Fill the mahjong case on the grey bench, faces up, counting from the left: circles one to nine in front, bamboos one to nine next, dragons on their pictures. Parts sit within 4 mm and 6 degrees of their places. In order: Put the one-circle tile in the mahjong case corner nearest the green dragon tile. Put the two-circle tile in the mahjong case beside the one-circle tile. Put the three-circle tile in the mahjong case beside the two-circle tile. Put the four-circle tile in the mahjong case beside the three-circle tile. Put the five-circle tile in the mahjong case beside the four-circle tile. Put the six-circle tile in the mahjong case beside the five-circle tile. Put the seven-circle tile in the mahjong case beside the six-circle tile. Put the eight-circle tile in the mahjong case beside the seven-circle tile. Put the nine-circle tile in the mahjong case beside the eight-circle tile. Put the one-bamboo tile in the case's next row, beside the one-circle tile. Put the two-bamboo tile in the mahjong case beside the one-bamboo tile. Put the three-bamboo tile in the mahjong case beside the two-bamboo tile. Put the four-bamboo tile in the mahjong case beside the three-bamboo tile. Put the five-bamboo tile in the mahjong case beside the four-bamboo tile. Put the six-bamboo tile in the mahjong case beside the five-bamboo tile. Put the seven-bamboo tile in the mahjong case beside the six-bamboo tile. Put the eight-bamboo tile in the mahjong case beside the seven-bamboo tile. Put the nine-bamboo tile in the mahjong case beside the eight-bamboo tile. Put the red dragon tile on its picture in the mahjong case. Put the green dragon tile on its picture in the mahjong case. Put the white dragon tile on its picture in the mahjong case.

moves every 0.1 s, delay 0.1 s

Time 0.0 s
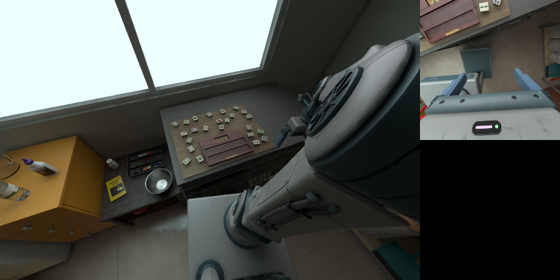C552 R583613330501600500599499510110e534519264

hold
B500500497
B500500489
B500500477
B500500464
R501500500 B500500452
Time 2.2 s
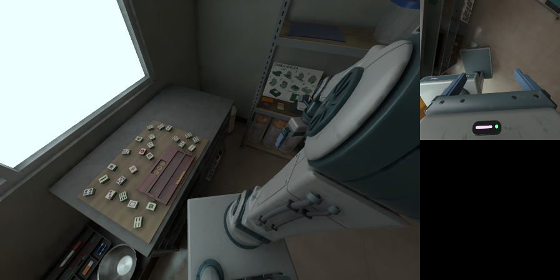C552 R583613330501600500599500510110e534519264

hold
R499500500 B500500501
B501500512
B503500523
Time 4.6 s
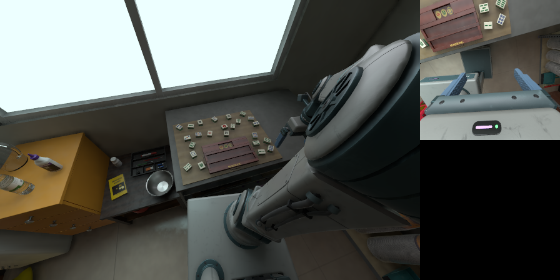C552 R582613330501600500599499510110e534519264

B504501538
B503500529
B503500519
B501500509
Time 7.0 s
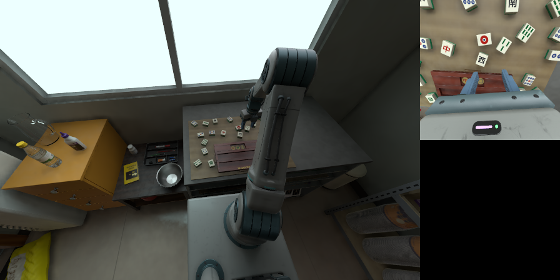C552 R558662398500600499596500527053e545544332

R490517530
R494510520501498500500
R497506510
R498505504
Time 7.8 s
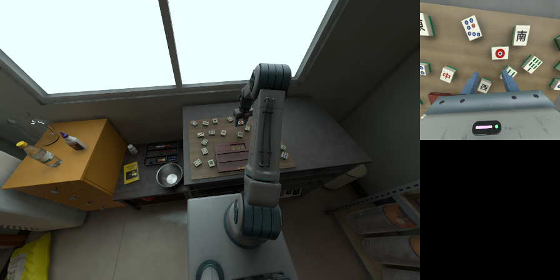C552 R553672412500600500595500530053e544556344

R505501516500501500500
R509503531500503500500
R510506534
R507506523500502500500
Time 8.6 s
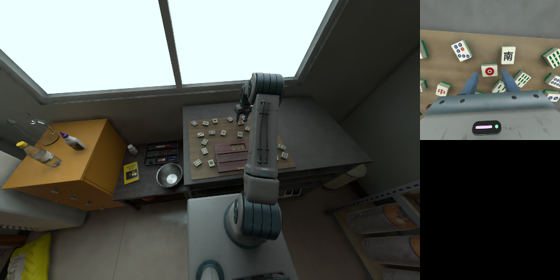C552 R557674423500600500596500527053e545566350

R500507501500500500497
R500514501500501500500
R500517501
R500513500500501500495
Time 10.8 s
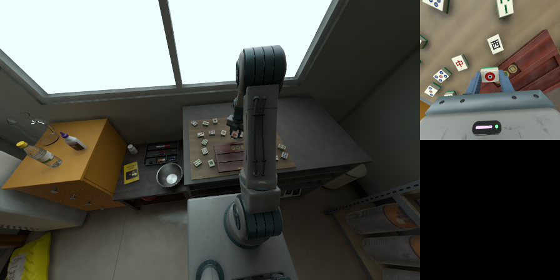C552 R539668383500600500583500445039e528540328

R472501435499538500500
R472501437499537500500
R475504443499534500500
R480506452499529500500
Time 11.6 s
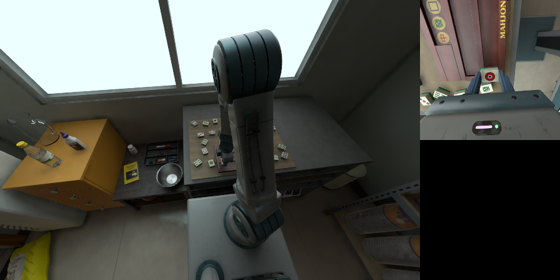C552 R520671342500600500514500401039e515530309

R500503500
hold
hold
R500506501
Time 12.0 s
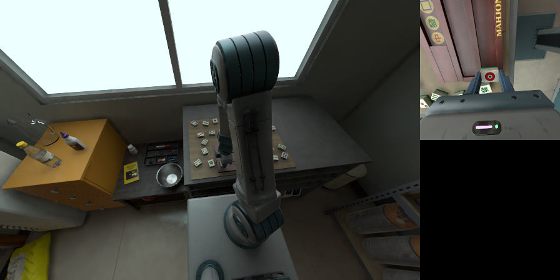C552 R520672341500600500512500401039e515530310

R501513502
R501515502
R500511501
R498508500
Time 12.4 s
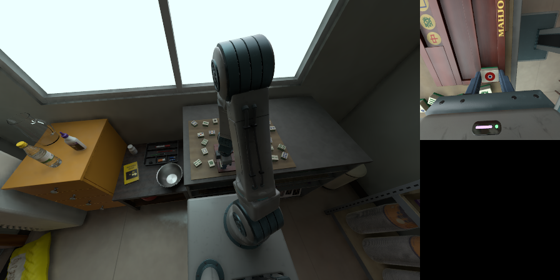C552 R520677341500600500512500401039e515533314

R498507500
hold
R499502500
hold
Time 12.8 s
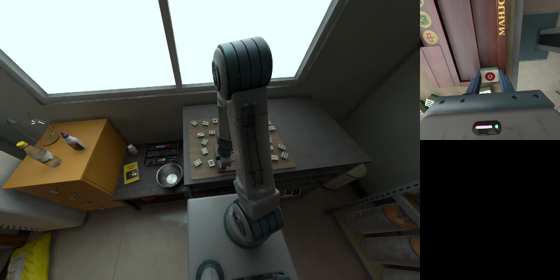C552 R519679342500600501512500401039e515534318

hold
R500502500499500501510
R500502500499500501507
R500501500
hold
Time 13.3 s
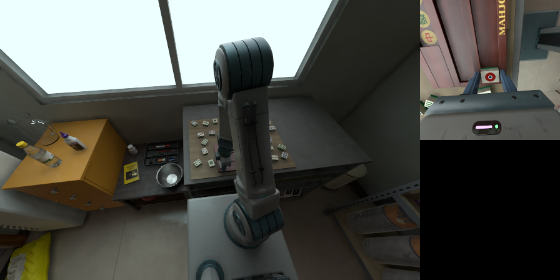C552 R519679341500600500512500401046e516535318

R500494500
R500485500
R505478503500497500504
R513479510500493500500
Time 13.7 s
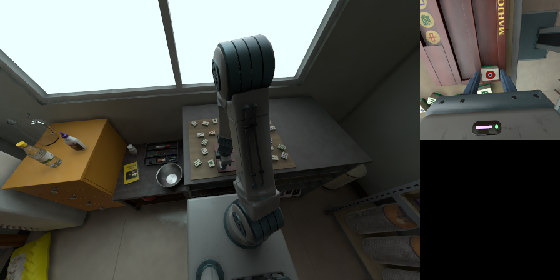C552 R519675342500600500512500401047e516533315

R527485522500486500503
R541493533500480500500
R550498539500476500503
R553500541501474500500
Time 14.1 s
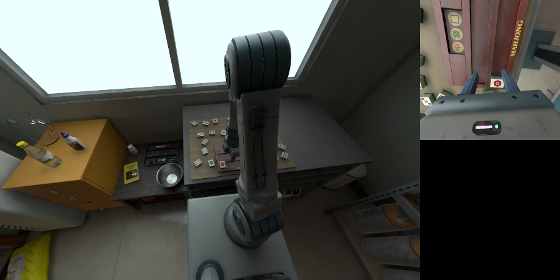C552 R532670351500600500533500406056e521531313

R553500541501474499500
R552500541501474499500
R552500542500474500500
R553500542500474500500
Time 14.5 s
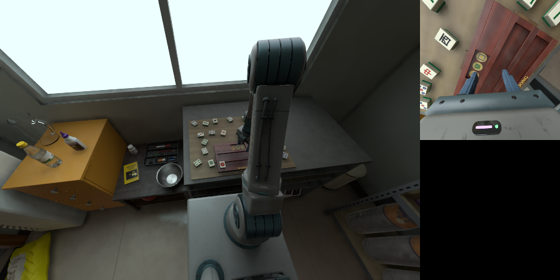C552 R553670367500600500565500424056e534535322

R553499541501474500500
R552499541501473499500
R552499541501474499500
R552500542500474500500
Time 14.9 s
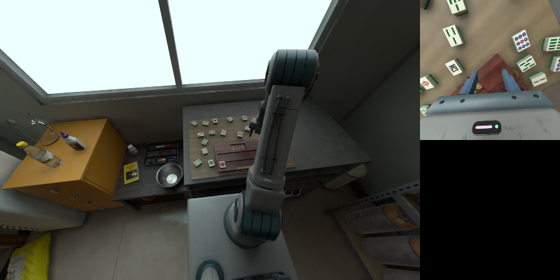C552 R574670384500600500588500453056e547543331

R552500541500474500500
R553501541501474500500
R549504539501475500500
R543508534501478500500
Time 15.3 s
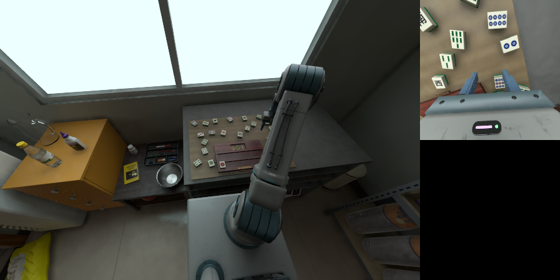C552 R595670400500600499599500487056e562554338

R533509527501483499500
R523508518501489499500
R512505511501494500500
hold
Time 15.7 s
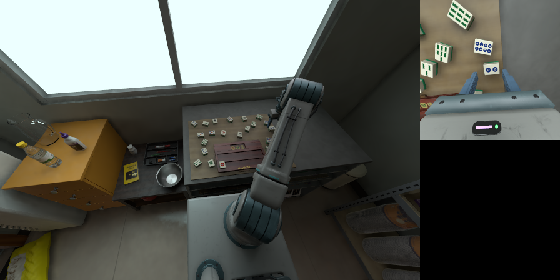C552 R608674410500600500600500508056e572567343

R501500501
R500499499500500499500
R500500500
hold
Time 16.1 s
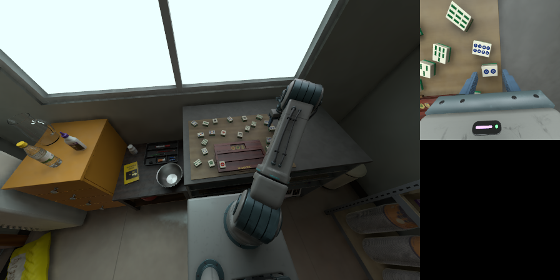C552 R608674410500600500600500510056e573569343

hold
hold
R500507499
R499514499500501500500
R499517499
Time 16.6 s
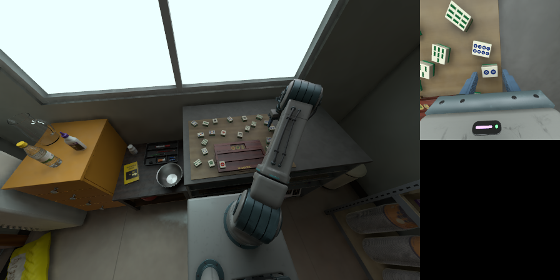C552 R608676410500600500600500510056e573569344

R500513500500500500493
R500507500
R500503500500500500460
R500501500500500500460
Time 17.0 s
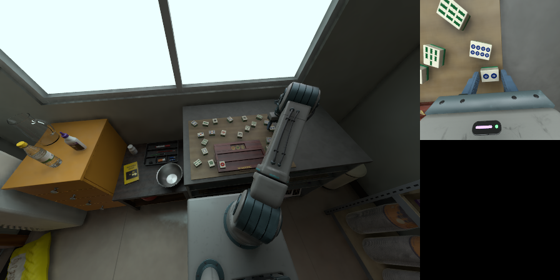C552 R608680410500600500600500509039e573572345

R500501500500500500490
R500501500500500500490
R500499500500500500490
R500487500
R498475498500501500500
R490471492500506500500
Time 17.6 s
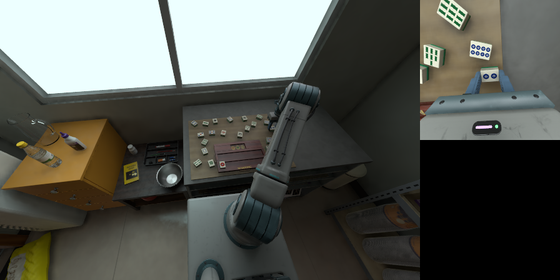C552 R608679410500600500600500509039e573571344

R479478482500511500500
R464485470500519500500
R453489460500525501500
R446494455499529501500
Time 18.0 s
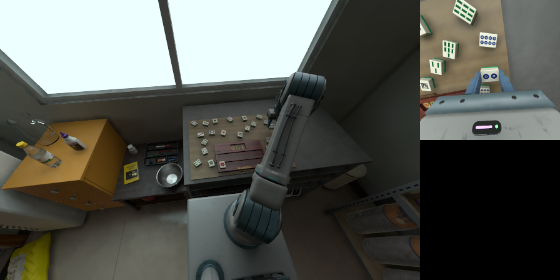C552 R601670404501600500600500495039e567559339

R445498454499530501500
R445500454499530500500
R446500453499530500500
R446500453499529500500
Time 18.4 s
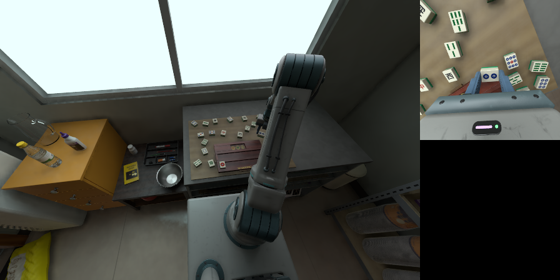C552 R579668386500600500589500455039e552544331

R446501454499529501500
R446501454500530501500
R446500454499530500500
R446500454499530500500
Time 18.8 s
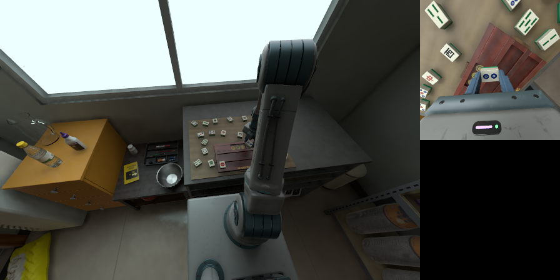C552 R557668367500600500564500423039e538535322

R447501455499529500500
R453504459500526501500
R460507466500522501500
R472508476499516501500
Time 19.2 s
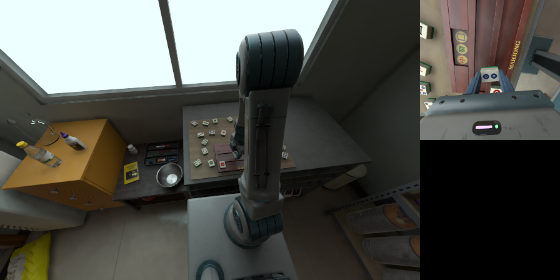C552 R536669350500600500529500404039e525530313

R482507485499510500500
R491505493
R497504497
R500503499
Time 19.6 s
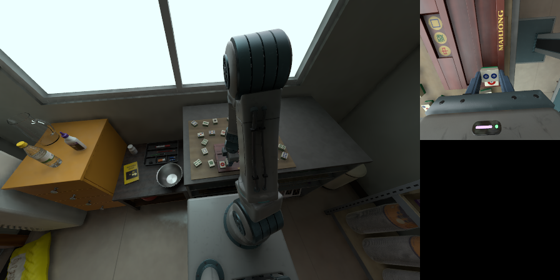C552 R527672343500600500513500401039e520530311

hold
hold
hold
R500505500
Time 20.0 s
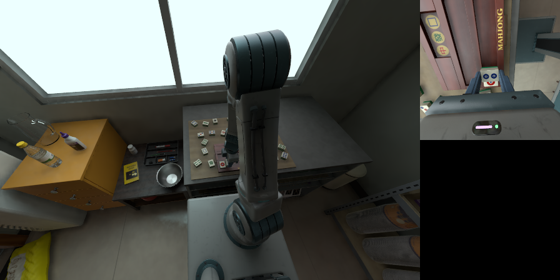C552 R527672342500600500513500401039e520530312

R500511500500501500500
R500513500
R499511500
R499508500
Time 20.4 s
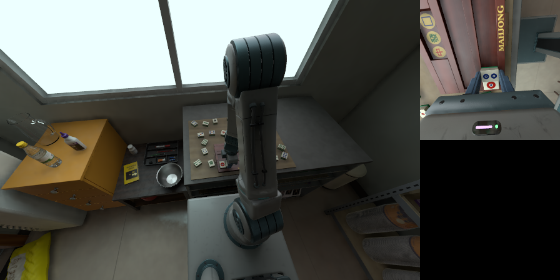C552 R527676342500600499512499401039e521533316

R498507500
hold
R499501500
hold
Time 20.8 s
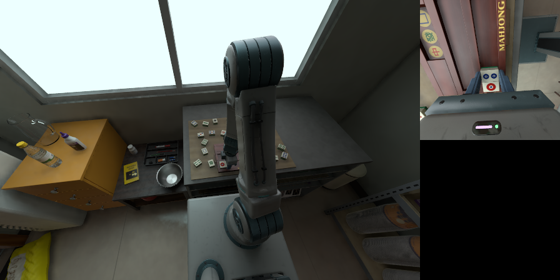C552 R527678342500600500512500401039e521534319

hold
R500501500500500500510
R500501500500500500507
hold
hold
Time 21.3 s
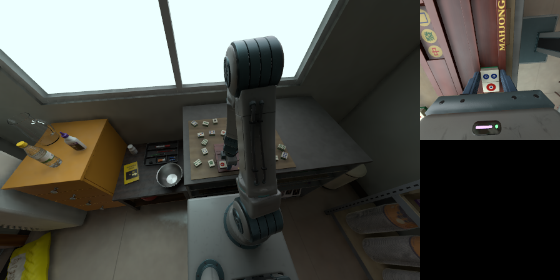C552 R526679342500600500512500401046e521534319

R500495500
R500485500
R497479504500496500504
R491479512500488500500
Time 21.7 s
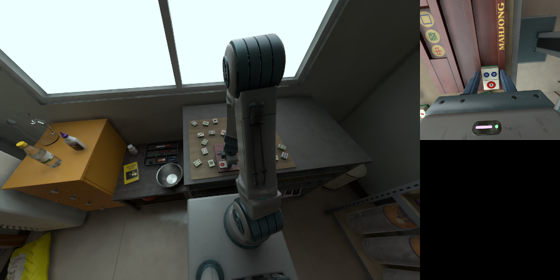C552 R526675342500600500513500401046e520533316

R481486526500477500507
R472493539500466500500
R466498547500460500510
R463500550500457500500
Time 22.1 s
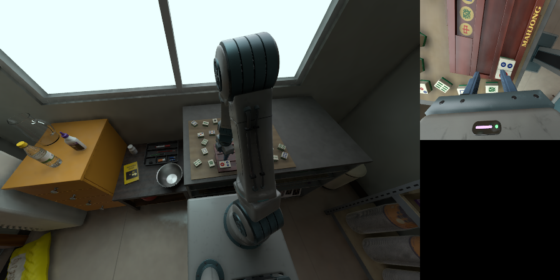C552 R518670354500600500547500412046e516532313

R463500550501456500500
R464499550501456500500
R464500550500457500500
R464501550500457501500
